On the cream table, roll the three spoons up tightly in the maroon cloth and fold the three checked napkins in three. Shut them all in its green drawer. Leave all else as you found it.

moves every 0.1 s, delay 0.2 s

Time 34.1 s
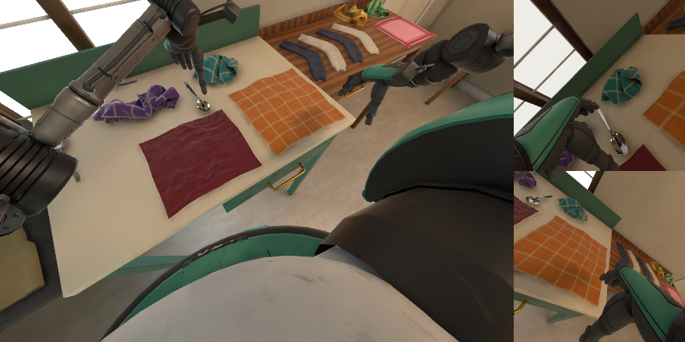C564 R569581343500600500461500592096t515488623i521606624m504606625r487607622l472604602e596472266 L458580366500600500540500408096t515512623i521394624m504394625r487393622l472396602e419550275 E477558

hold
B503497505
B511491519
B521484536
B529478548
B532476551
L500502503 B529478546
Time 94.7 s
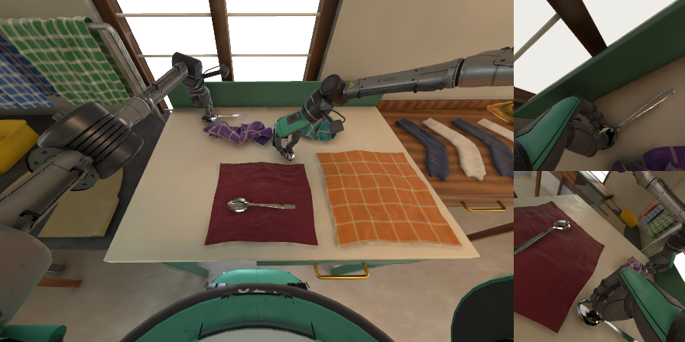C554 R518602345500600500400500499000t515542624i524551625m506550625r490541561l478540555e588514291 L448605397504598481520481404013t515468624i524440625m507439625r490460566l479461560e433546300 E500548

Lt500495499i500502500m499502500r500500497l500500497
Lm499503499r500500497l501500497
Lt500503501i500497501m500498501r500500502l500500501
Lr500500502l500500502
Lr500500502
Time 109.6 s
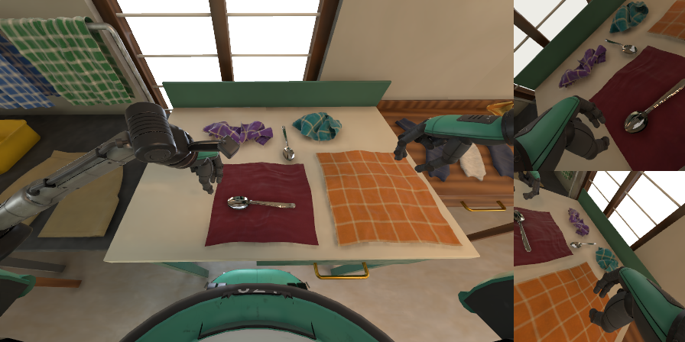C554 R583571309500600500450499587027t514526624i524568625m507568625r490540566l479539560e611486216 L468590306501597475486475404023t515472624i524434625m507434625r490460566l479460559e386562263 E500548

hold
L501500501
hold
hold
R498499500501500501500
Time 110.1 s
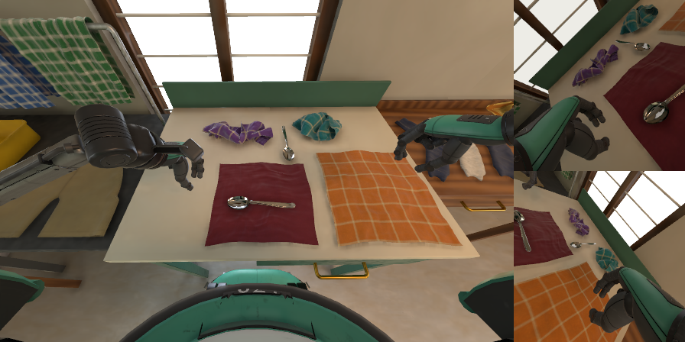C554 R583571309500600500450499587027t514526624i524568625m507568625r490540566l479539560e610486216 L456588308500599484484484403025t515473624i524433625m507432625r490460566l479461559e377554254 E500548

R496498502502500503500
R493497505503500505500e502503500
R491496508504501507500e503503501
R489494510506501508500e504506501
R487492512507502510500e506510500
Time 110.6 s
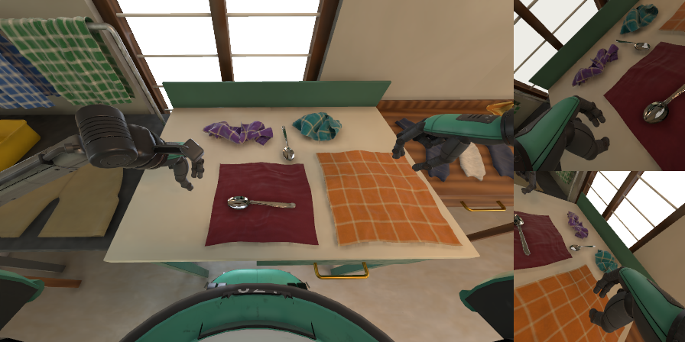C554 R582571310497600502450497587027t514526624i524568625m507568625r490540566l479539560e611487215 L456588308500599484485484403025t515473624i524433625m507432625r490460566l479461559e377554254 E500548

R487491514508503512500e507511500
R488489516509504513500e508513500
R489488518510505514500e509514501
R491488520510507514500e509516501
R494489521509510513500e509518502
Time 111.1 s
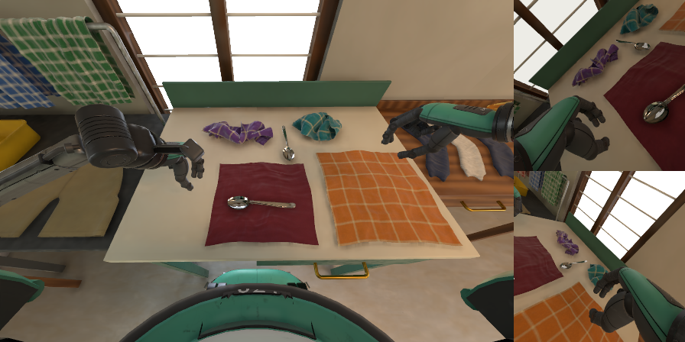C554 R575566317479596516457476587027t514526624i524568625m507568625r490540566l479539560e614491216 L456588308500599484485484403025t515473624i524433625m507432625r490460566l479460559e377554254 E500548

R497491521508511513500e509519502
R500493520506513512500e509519503
R503498519504514512500e509520505
R504503517501514511500
R504511514497514510500
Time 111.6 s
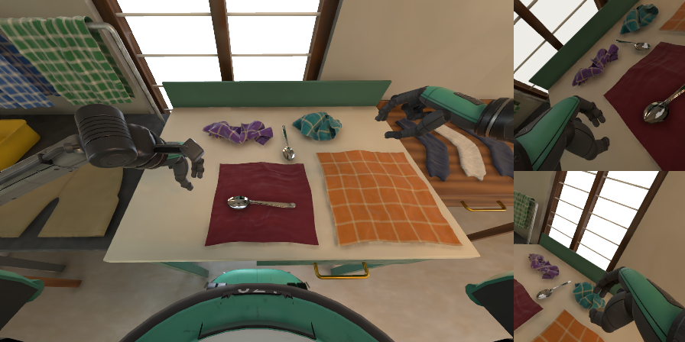C554 R571561327463587533476457587027t514526624i524568625m507568625r490540566l479539560e618500217 L456588308500599484485484403025t515473624i524433625m507432625r490460566l479461559e377554254 E500548

R502516511493513509500e508523508
R499520508490512507500e507523510
R494524507487509504500e507527515
R490525508486504498500e507533520
R486522510486497491500e506537526
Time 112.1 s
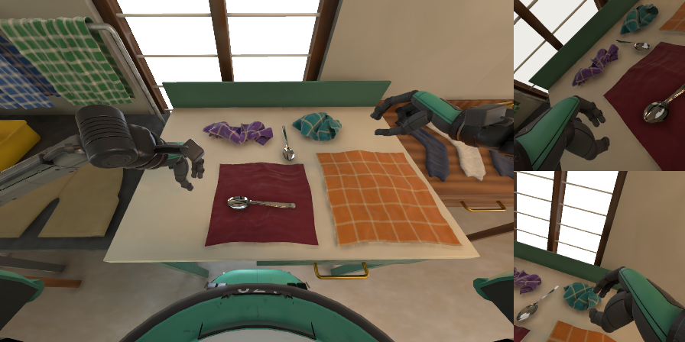C554 R573567335457582538507461592027t514526624i524568625m507568625r490540566l479539560e623511221 L456588308500599484485484403025t515473624i524433625m507432625r490460566l479460559e377554254 E500548

R483516510488490484500e503535530
R480510507490483481500
R478506503492478481500
R476503499492475483500e495519533
R474500495493473484500e493514533
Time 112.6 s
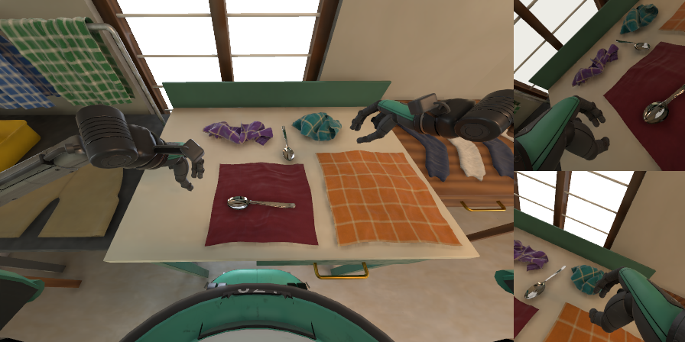C554 R566577338470594515495482598027t514526624i524568625m507568625r490540566l479539560e625528234 L456588308500599483485484403025t515473624i524433625m507432625r490460566l479461559e377554254 E500548

R474495493494472485500e492508532
R475494491494471487500e490505532
R477492491495472488500e490502529
R480491490496473490500e490501526
R483491490497476492500e490500523
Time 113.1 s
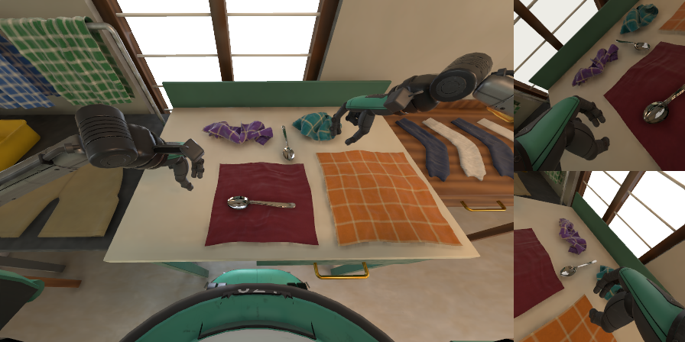C554 R554577335495600495448501585027t514526624i524568625m507568625r490540566l479539560e621534251 L456588308500599484485484403025t515473624i524433625m507432625r490460566l479460559e377554254 E500548

R486491491497479493500e491499520
R489492493498482495500e493497515
R493493494498486496500
R495495496499491497500
R497497498
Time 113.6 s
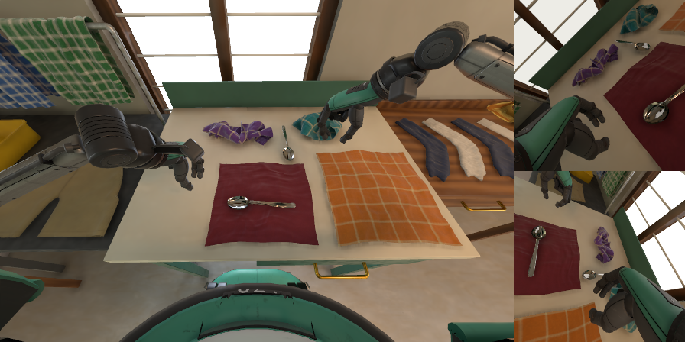C554 R547573331512599491419515557027t514526624i524568625m507568625r490540566l479539560e617534262 L456588308500599484485484403025t515473624i524433625m507432625r490460566l479461559e377554254 E500548

R499499499500498500500
hold
hold
hold
R490507506500494499500 L490499508502501501500t500503500i500498500m500498500
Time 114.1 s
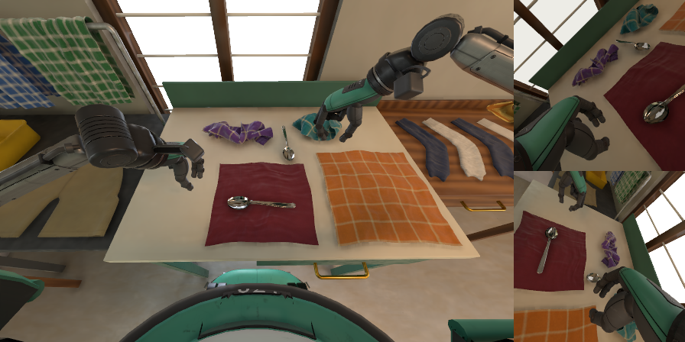C554 R545571329515598491415517549027t514526624i524568625m507568625r490540566l479539560e616534264 L456588308500599484485484403025t515473624i524433625m507432625r490460566l479460559e377554254 E500548

R480516513500488499500 L480498516505501501500
R471523517499483499500 L473498523507501500500t500502500
R469525518499482498500 L471498525507501499500
R468526518500481498500 L469497525507501500500
R470526517500482499500 L470497524507501500500
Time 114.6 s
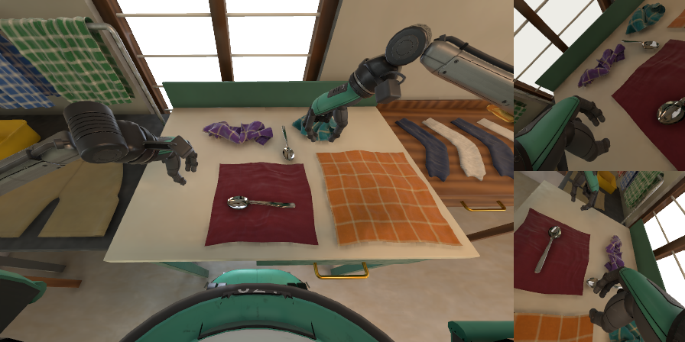C554 R540575333517598493410518540027t514526624i524568625m507568625r490540566l479539560e610537271 L451587312499599488484488402029t515475624i524431625m507431625r490460566l479460559e374549250 E500548

R474526515500484499500 L472498521506501500500
R478524513501486499500e476507518 L475498519504500500500
R483522509501490500500 L479499514
R488519507501493500500 L483499510501500500500
R492517504500495500500 L486499507
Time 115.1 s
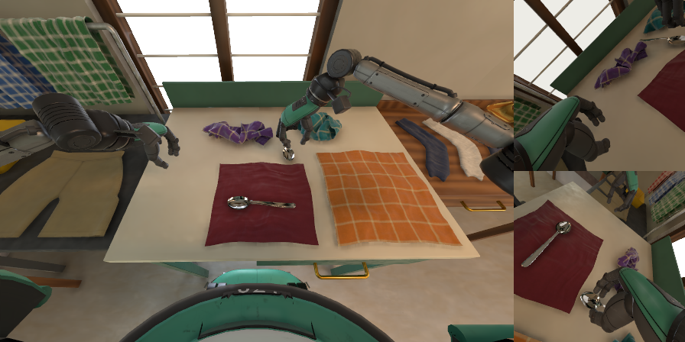C554 R525590342521598498403521508027t514526624i524568625m507568625r490540566l479539560e596543285 L435586326500600499482499402030t515476624i524431625m507430625r490460566l479460559e370539242 E500548

R494513503500496500500 L489499506
R496510502 L493500504
R498508501 L495500502
R499505500
L499499500
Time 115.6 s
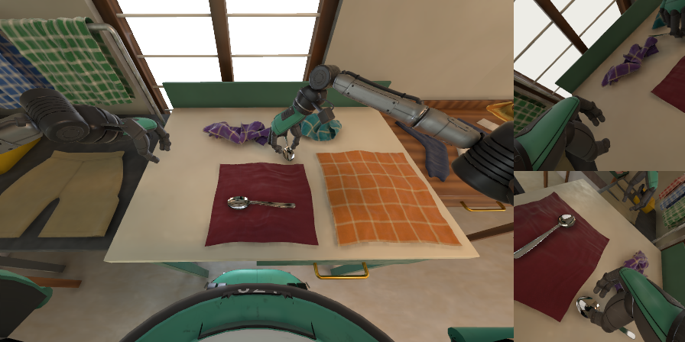C554 R521598345521598500402521499027t514526624i524568625m507568625r490540566l479539560e590546288 L429586330500600500482500402030t515476624i524431625m507430625r490460566l479461559e369536241 E500548

hold
hold
R501500500
R502502500500499500500
R502505500
R502506500
